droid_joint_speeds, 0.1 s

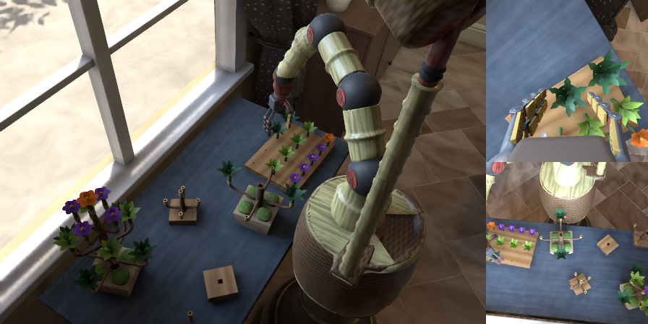R joints 38 42 25 83 0 31 -6, 524 -379 89, -1 0 -100, -53 -85 0, 89. Torso joints 252. Base. Camera -83 839 1390, 36 -56 -75, -82 -56 3

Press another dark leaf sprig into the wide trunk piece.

[0.00, 0.02, -0.01, -0.01, 0.00, 0.03, 0.00, 0.61, 0.000, 0.000, 0.000, 0.00]
